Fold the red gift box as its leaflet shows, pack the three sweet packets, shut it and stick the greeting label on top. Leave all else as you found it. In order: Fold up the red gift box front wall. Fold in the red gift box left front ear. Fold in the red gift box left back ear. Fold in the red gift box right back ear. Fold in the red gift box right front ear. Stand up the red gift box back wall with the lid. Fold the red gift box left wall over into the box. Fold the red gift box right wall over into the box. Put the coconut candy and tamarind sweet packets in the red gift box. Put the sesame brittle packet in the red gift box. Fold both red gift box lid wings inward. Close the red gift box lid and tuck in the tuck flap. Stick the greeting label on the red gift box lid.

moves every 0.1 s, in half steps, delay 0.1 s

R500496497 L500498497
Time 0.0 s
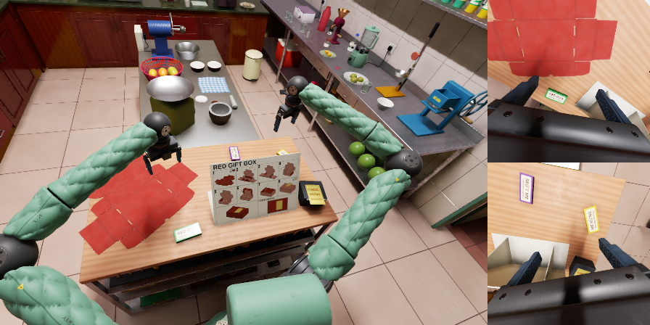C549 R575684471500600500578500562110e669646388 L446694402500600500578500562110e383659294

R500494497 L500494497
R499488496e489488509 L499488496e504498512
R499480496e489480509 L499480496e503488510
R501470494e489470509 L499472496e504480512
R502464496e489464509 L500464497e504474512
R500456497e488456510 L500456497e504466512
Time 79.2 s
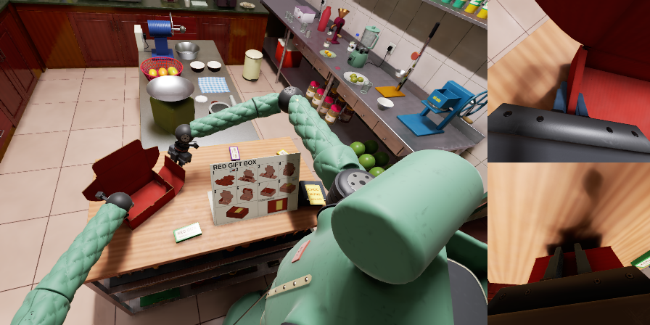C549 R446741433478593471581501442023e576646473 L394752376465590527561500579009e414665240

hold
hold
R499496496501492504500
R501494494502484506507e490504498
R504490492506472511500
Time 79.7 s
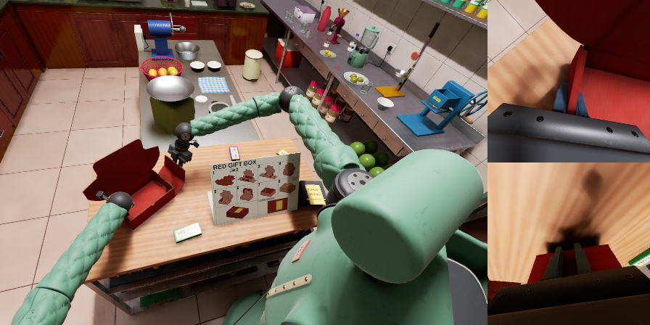C549 R447739433477593471583502444023e576646473 L394752376465590527561500579009e414665240

R504486489508458516512
R506488485511446520500
R506488485512442521509e497506500
R503490485513442523500
R500490487516440526509
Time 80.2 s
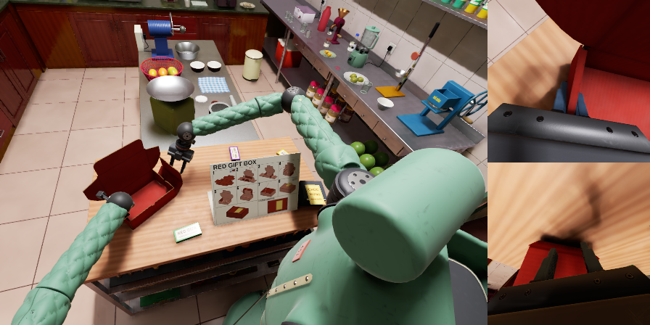C549 R448737431475592468596519481045e579646473 L394752376465590527562500579009e414665240

R497492487517440527500
R496496488518444529508
R491500489521446529500e493510498
R487500487521444529500e487508497
R477500485523448528500
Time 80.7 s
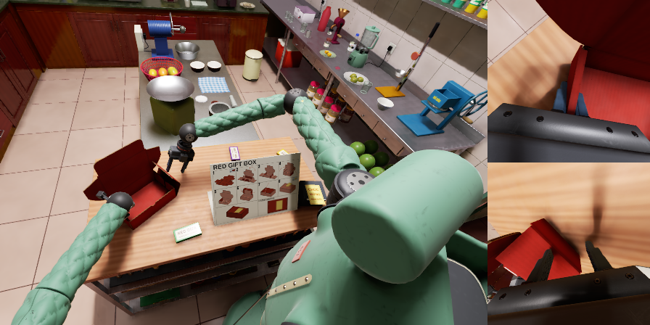C549 R446736428467589469580544542062e581648473 L394752376465590528562500578009e414665240

R471502483526454525500
R468502477522468521500
R468504470517484517500
R467504465513496510500
R465502464513502503497
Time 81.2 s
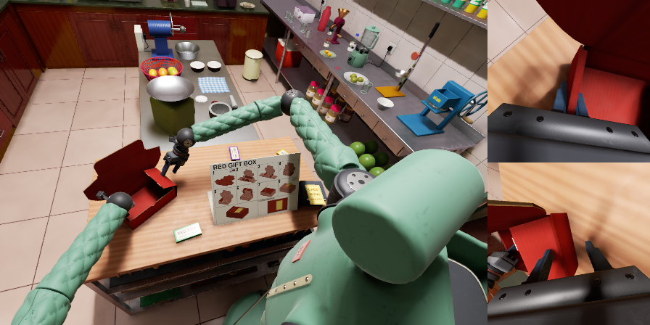C549 R439736424458587473554548569063e578650472 L394752376465590528562500578009e414665240

R464506465516504495497e426496485
R465510467523502487490e410488481
R475522476534502475500e397482475
R487532490542502466489e385482467
R497538500540502467500e394488465
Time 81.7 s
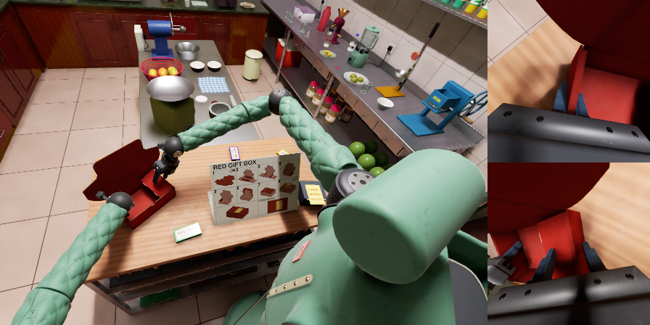C549 R431739416465593490557530577051e560647468 L394752376465590527561500579009e414665240

R503544503532500476497e418500469
R504546505517502486500
R503540503506502495500
R504532502
R506524501500500500490
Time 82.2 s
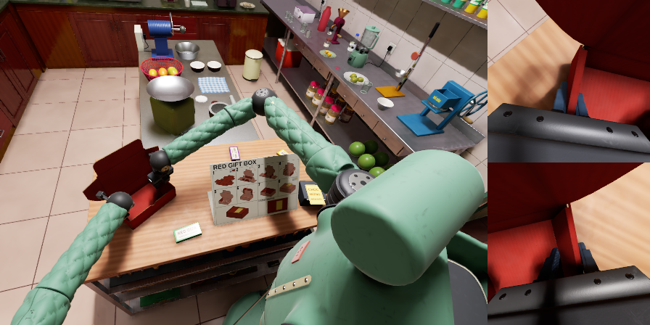C549 R431750417482598513560500580037e544647462 L394752376465590527561500579009e414665241

R504512502500500500463
R504506502
R503502497
R507500502
R507500505
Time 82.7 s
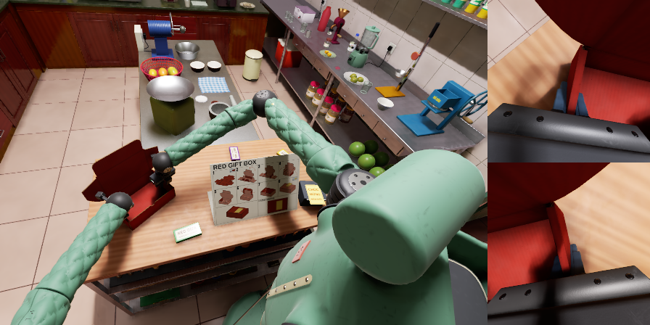C549 R432752419482597514561500580008e546648463 L394752376465590527561500579009e414665240

R507500505
hold
R504500502500498500510
R504498502500498500505
R504498505
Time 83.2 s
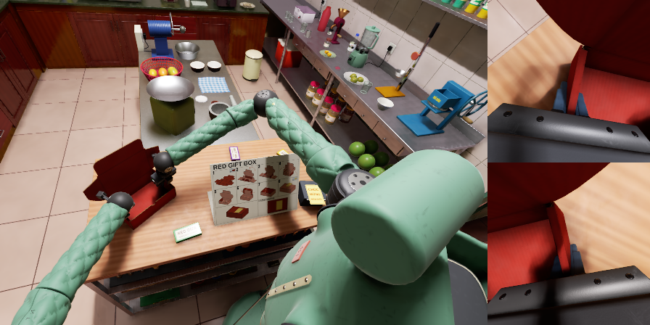C549 R433752419482597514561500580008e547648463 L394752376465590527561500579009e414665240

R501496504504498505500
R498494504509500511500e496500498
R495492507516500520500
R492492509523500528500
R492494506521500526500
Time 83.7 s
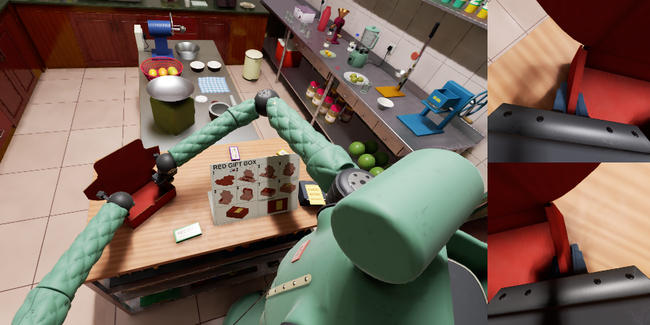C549 R432752421475595519560500580014e549647464 L394752377465589528561500579009e414665241

R494500505516500520500
R495510504510500512500e495514497
R500522503e487516493
R501530502
R501534502
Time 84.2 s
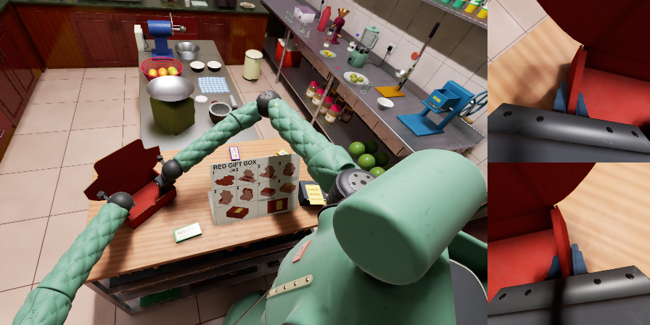C549 R431751422462588529560500580013e550649465 L395752377465589527561500579009e414665241

R501540504
R501546504
R501546507
hold
R499542508
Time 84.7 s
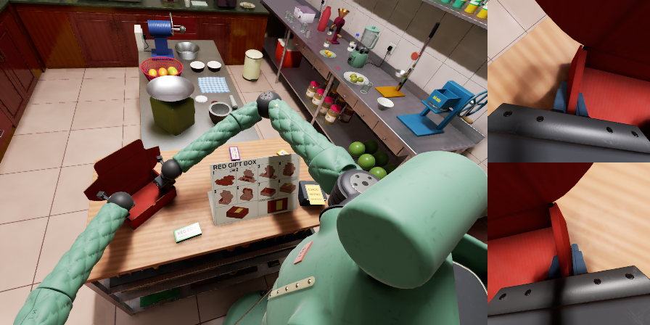C549 R431752421464589526560501580013e549650464 L395752376465590527561500579009e415665241

hold
R499540508510502510515 L493516501510498512519
R499536508 L493512501
R499530508 L493506501
R499524508 L493502501
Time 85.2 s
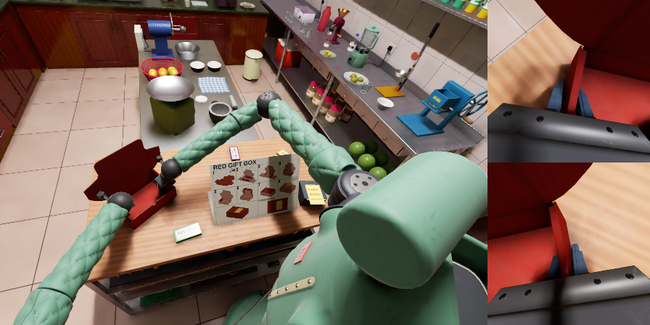C549 R431752421464590526560501580026e549650464 L395752376464589528561500579028e415665241

R499518508 L496498498
R497510505 L501492494
R495500504e488504494 L508484491504500505500
R494488499 L512466490500502500500
R498472494505500503500 L514444491495502494500
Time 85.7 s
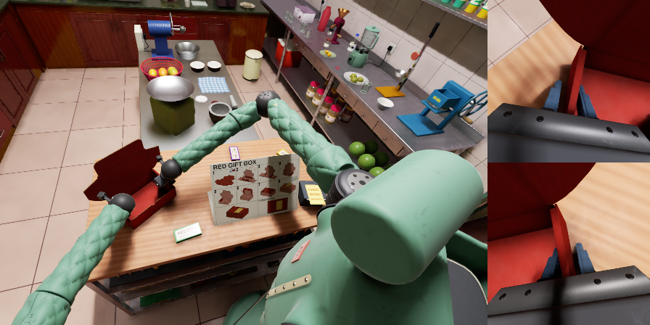C549 R430751421463589528560500580028e550649465 L395750376461588529561500580028e414665239

R505448491499500498500 L517424486491500486500e492456506
R511426488494500492500 L523414481489498483504e492452506
R518414488489500486500 L541418477488490482500e494460512
R527412489485502481504 L563434472488480479511e497478513
R550438511486508483500 L587466473492468481500e501500517
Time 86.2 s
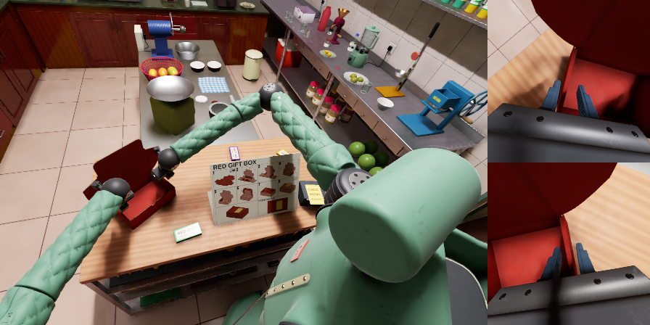C549 R433735419469592523560500580028e552641466 L402730372473594520557499582040e412653237

R571466537487516487507 L604494475496458483508e504516520
R587492556488520492500 L613506478497452484500e506530523
R592506562489522493505 L613506478497452484509e508536522
R592512562491522495500 L613506478497452484500e508536522
R589510562492522493506 L614506475497452484508e509538524
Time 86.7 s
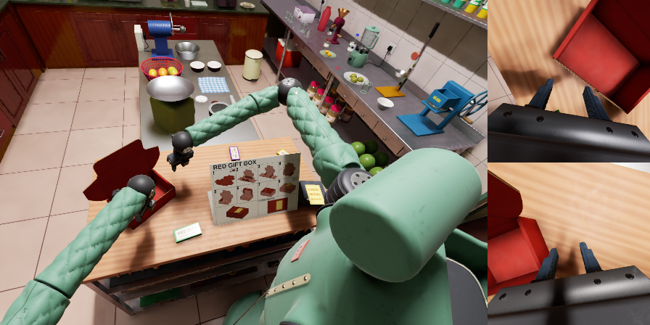C549 R454730433482597516572502569042e571636472 L431729366483598508519495598058e412656239

R589510562492522493500 L612506473497452484500e510544522
R588510560493520495505 L611506474499452486509e513546526
R589512562493520495500 L612508476499452486500e513548523
R593512564492522493505 L612512479497454484503e516552526
R592512562491522495500 L587526483497464487500
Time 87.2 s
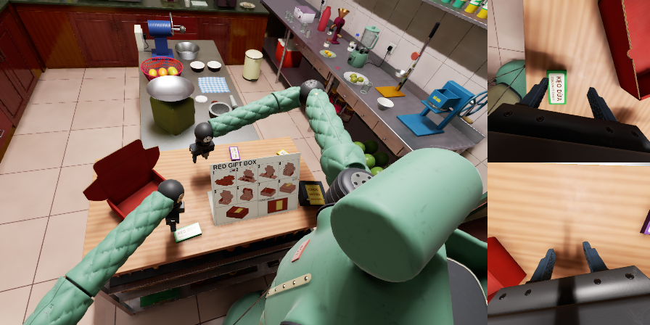C549 R477733451489599511585503553058e597637475 L462731361495600502474497596078e415666244

R590512563491522495505 L560540488498476491500
R589512562493522495500e565500494 L529540492
R589510562493522495505 L509530495
R589508562492522493500 L497514497
R588508560492522493504
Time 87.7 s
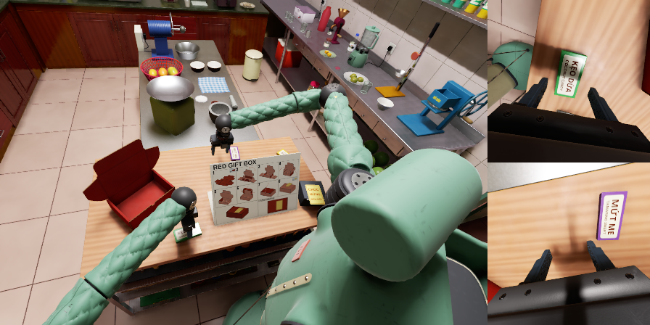C549 R501737469496600505594502534068e621637474 L472740359500600500460500592078e418676246

R582508557493520495500
R570508549495516497500
R551504534496512498500
R527500517499508498500 L500498497
R513498507
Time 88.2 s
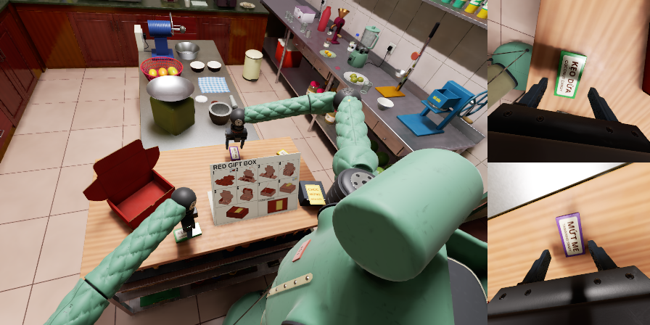C549 R519740483499600500598501519072e637639471 L472740360500600500460500592078e418677246

hold
hold
hold
R500506497 L503506497500498500500
R502518499 L502518499
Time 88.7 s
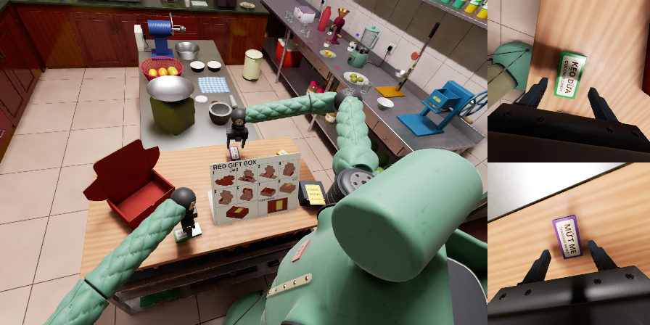C549 R520740483500600500598500518072e638639470 L472740359500600500460500592078e418677246

R503532497 L500532497500498500500
R502540496500500500497e466504509 L500542497500498500497e509520505
R500540497500500500496 L502544496e508516507
R499534498500500500500 L500536497e508518507
R503528497500500500497 L500528497501500502497
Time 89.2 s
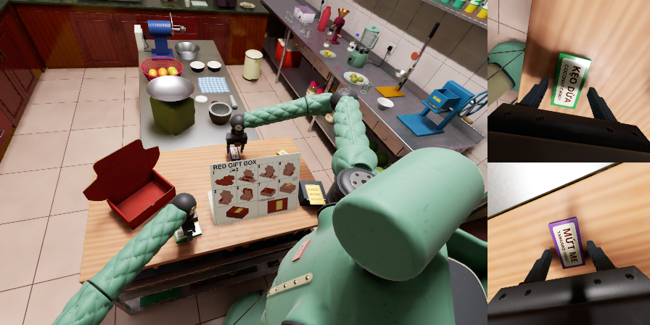C549 R520750483500600500598500518068e634639471 L472750359500600500458500591075e419680246

R502516496 L503520497
R502506496500500500497 L503510497500500500497
hold
R502496499500500500497 L500496497500500500497
hold
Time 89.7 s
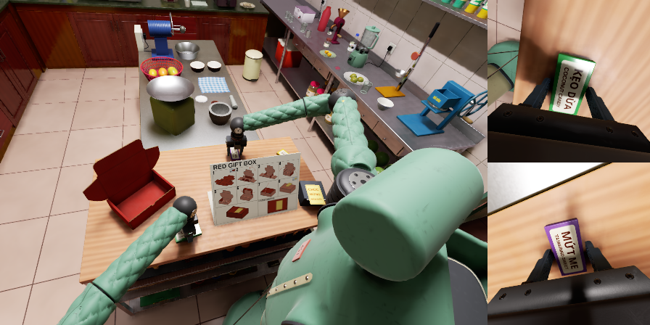C549 R520754483500600499598500518059e633641471 L472754359500600500458500591066e421683245

R500496497500500500497 L500498497500500500497
hold
R500496497501500502497 L500498497500500500497
hold
R502496499500500500497 L500496497502500499497
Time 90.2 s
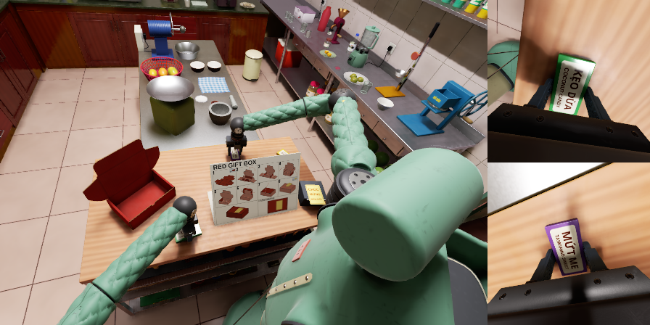C549 R520754483500600500598500518053e633641471 L472754359500600500458500591060e420683245

hold
L502498499501500502497
L502498499
hold
R500494497 L500496497
R500484497 L500486497
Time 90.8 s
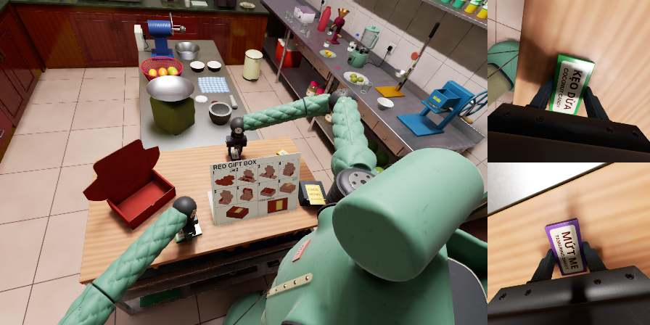C549 R520754483500600499598500518051e633641471 L472754359500600500458500591056e420683245

R500468497 L502470499
R495442494 L502444499e492472512
R486426486502498499500 L500424497
R459434466502488499500 L491416502
R430450449500478500500 L476420509500504500500
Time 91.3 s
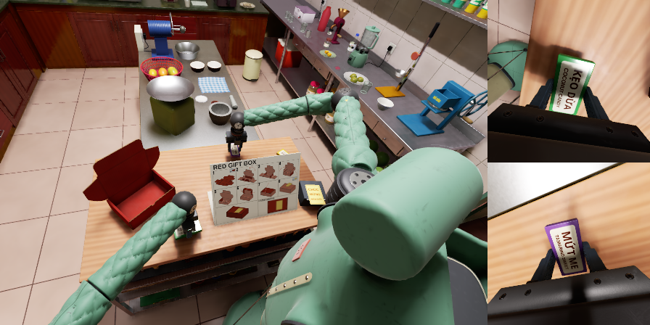C549 R519744482500600500598500519051e635639471 L472743360499600500458499591056e419678245

R411466438500474500500e407494522 L446438523499526498500
R407474434500472500500e400494519 L421458536499548498500
R405476430500472500500e397496516 L406474543500556500500
R408478431500472500500e392498513 L403482545501556502500
R410476431500472500500e391500509 L402484544501554502500
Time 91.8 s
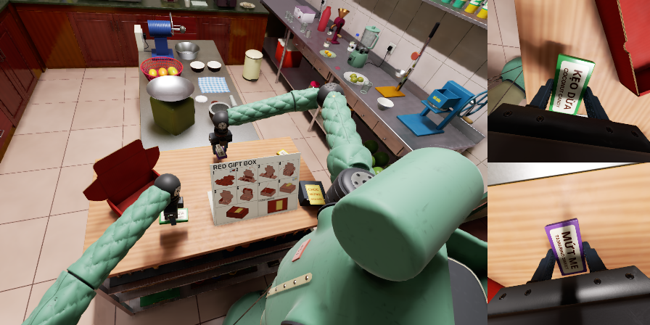C549 R496735466501600500591500542051e615637475 L456730367500600500487500599056e415666247

R408474431500472500500e389496506 L400484545500556500500
R408474431498474501500 L399482546500556500500e502478537
R405474430498472501500 L399486546501556502500e504478543
R406478432500472500500 L408486542501550502500e506482542
R409478432501474502500 L422488535501542502500e507490541
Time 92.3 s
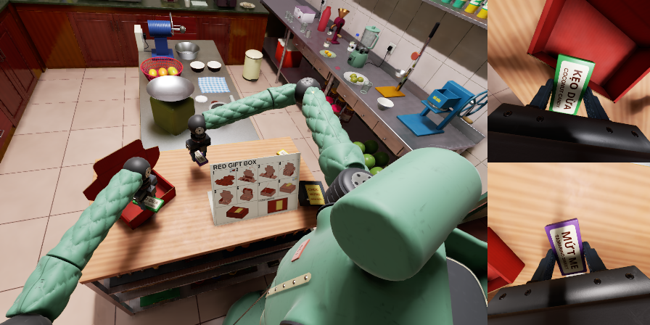C549 R471730447501600499577500564051e588635475 L428726380500600500538500593056e414658254

R414476436501476502500 L445490524501532502500e507496538
R427478446500478500500 L467490514501520502500e507500531
R450484461500484500500 L487494503
R469488474501490502500
R489492486
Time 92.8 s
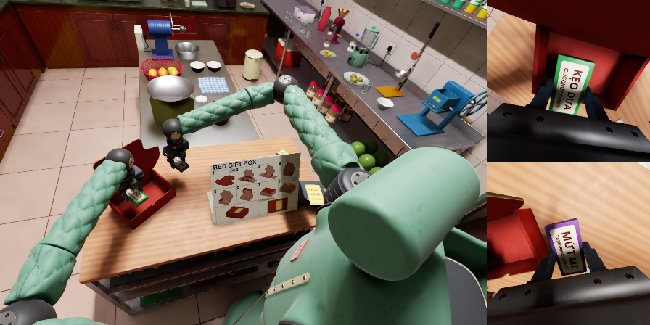C549 R450725432501600500562499579051e566633471 L414725385500600500560500580056e415655259

R499494496
hold
hold
L497508500500502500500
L494524502
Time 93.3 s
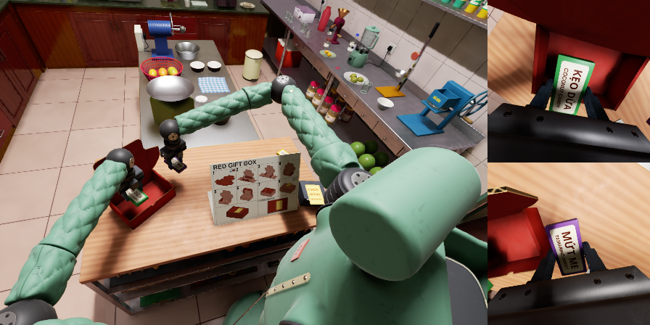C549 R448725431500600500560500580051e564633470 L414725385500600500560500580056e415655259

L490546503500502500500
L487564506500504500500
L491576505e517544530
L497572503e516540526
L499562498e515538521
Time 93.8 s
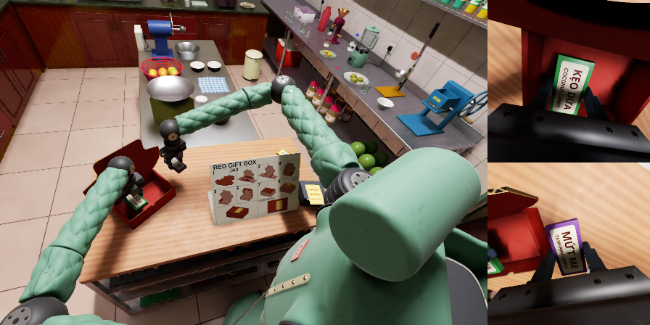C549 R448725431500600500560500580051e564633470 L411740387500600500562500579056e417663262

L502552496e515538521
L502534496e512528518
L502522496502500499511e510520515
L500508497e508514516
hold
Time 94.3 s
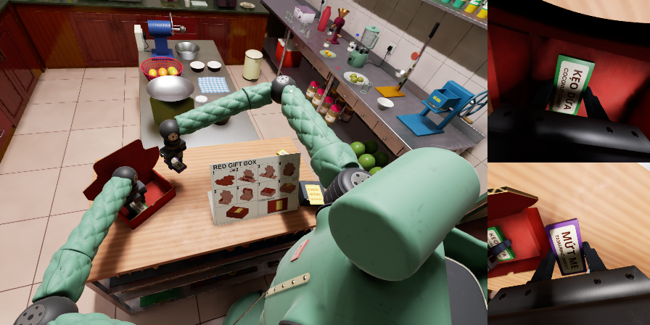C549 R448725431500600500560500580051e564633470 L411753387500600500562500579056e419669263

L502498499
L502496499
R500496497 L502484499
L500466497
L500442497
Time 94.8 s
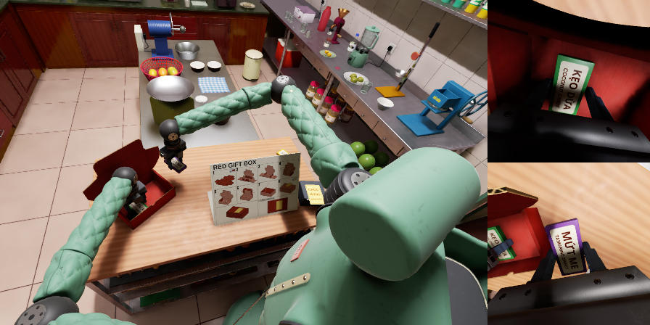C549 R448725431500600500560500580051e564633470 L411752387501600500562499579067e419669263

R501496494 L502422496
R493496488 L502412496e493462511
R484498477 L497410493500500500497
R466500458 L482424471503508497496
R451502439 L464438447509516495500
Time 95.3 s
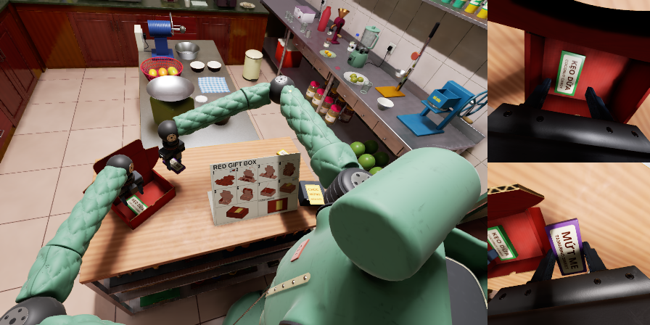C549 R446725428500600500561500580051e558634468 L410731386500600501562499578065e415657258

R438502424500500500500 L449458425512520493497
R436504418e406514463 L444468419512524493500e488498422
R433504418e403512457 L441472414512526493497e491498419
R438508424e408518456 L443470420514526491500e495500424
R451536447498502501500e423536459 L441470434518530493497
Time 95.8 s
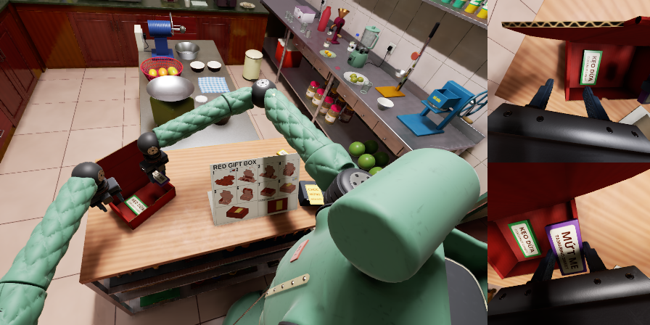C549 R431727409501600500561500580051e541635461 L398722368507599510576489564057e412655237

R468564470e442546467 L442468454522534495500
R484578490 L452472479528542500497
R497576500501500502500 L467482501537550504500
R503560503 L473478514541552506497
R503550500 L477478516541552506500
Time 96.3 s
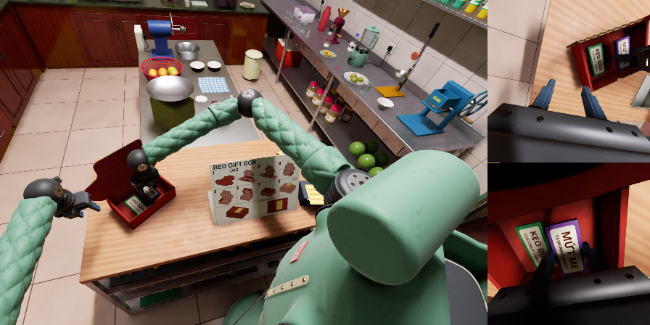C549 R423744401500600500561500579051e530645455 L384715358516594529593476528051e413658220

R502536499e479530484 L475476520542554507497
R503524497500500500511e480520485 L475476523542552507500
R503510500 L476476525542552507497
R503500500 L476476525542552507500
R501482502 L480478524538548505497
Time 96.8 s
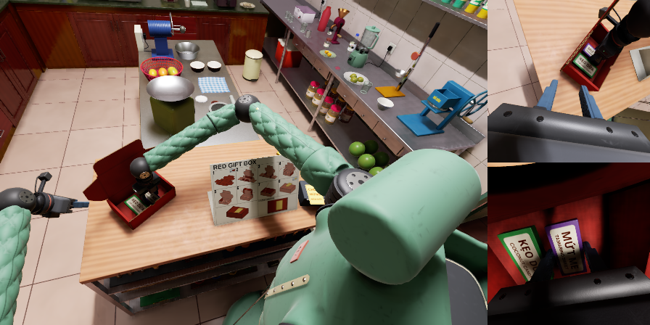C549 R423754401500600500561500579062e529649453 L376709364533578554593484467042e416670222

R503472500 L484480518534542503500e506526562
R503480500 L492486509520524502497
L498490501507508502500
R503496497
hold
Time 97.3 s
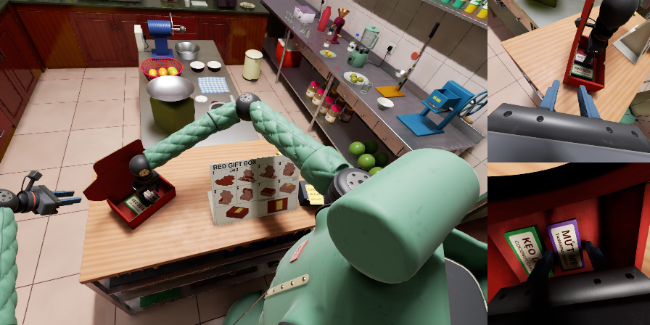C549 R423750401500600500561500579062e529648454 L372706367545568558582495443036e416673227

hold
hold
R503498500 L503498503
hold
hold
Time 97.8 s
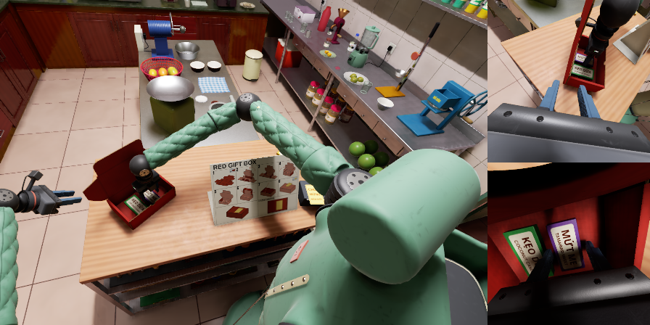C549 R423750402500600500561500579062e529648454 L372706368545568558582495443036e416673228

R503496500
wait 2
R502462499 L498494501506506501500
R502428499e494474499 L498492504508510501500
R503410500e500462503 L500492503507508502500
R507410505e504464505
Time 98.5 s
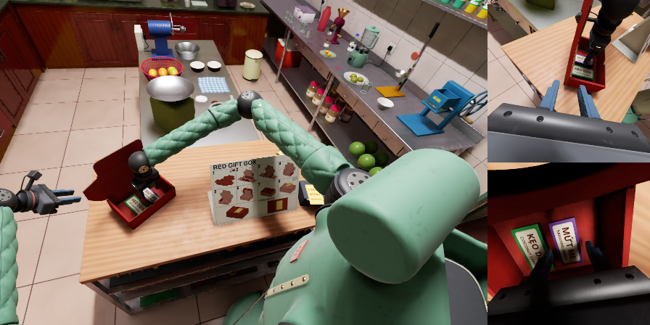C549 R423743402500600500561500579062e530644455 L372705368547566559580498440036e416674229

R527430524e524478514
R550452549500502500500e550484526
R571476571e568492533
R581494581500502500500e576506533
R582496585500504500500e581504533 Le500500523
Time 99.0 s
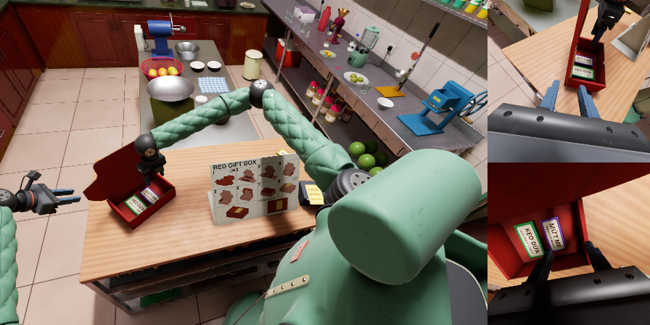C549 R432728411500600500562500578062e543636463 L372706368547566559579499438036e417674230

R584500581e575506526
R583498580e581504524
R585496576500504500500e578504519
R592500569
R599502561502504499500
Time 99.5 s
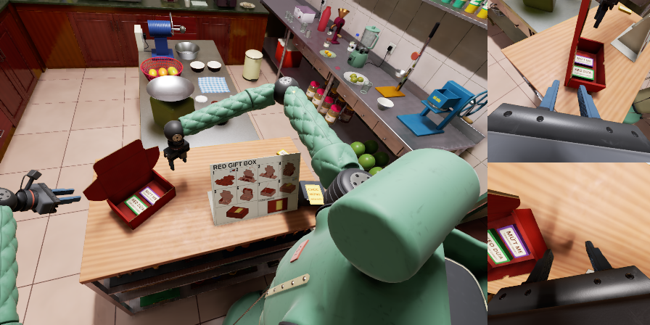C549 R454727435499600500564501577062e570634472 L372705369547566559579499438036e416673230

R603504550
R605504544499502498503e588504506
R607506537499504498500e591500504
R610506531500504500504
R614506529
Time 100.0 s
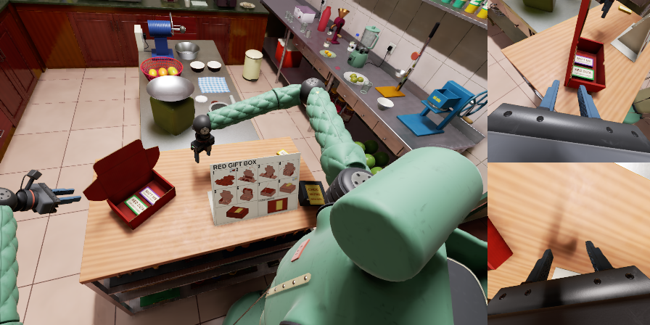C549 R481729450500600499566501575065e600635475 L372705369547566559579499438036e416674230

R611504529502502499500
R610506527
R611508529500504500500
R611508529500504500503e592500477
R611508529499502498504
